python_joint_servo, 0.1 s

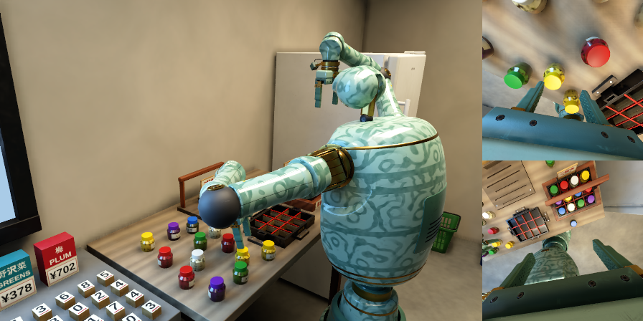R joints 147 40 -85 105 -100 145 -161, 332 -169 452, 0 0 -100, 0 -100 0, 110. L joints 71 84 -73 137 124 -104 -67, 291 315 79, -19 -10 -98, 47 -88 0, 68. Torso joints 282. Base. Camera -373 994 642, 67 -67 -31, -70 -71 1
right.servo_j([2.572, 0.691, -1.479, 1.830, -1.751, 2.536, -2.815])
right.gripper.move(0.110)
left.servo_j([1.236, 1.466, -1.282, 2.396, 2.165, -1.811, -1.174])
left.gripper.move(0.068)
torso.move(0.282)
base.move(0.000, 0.000, 0.000)

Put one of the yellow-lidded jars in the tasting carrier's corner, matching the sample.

right.servo_j([2.572, 0.690, -1.480, 1.830, -1.752, 2.536, -2.816])
left.servo_j([1.195, 1.523, -1.296, 2.369, 2.145, -1.761, -1.283])
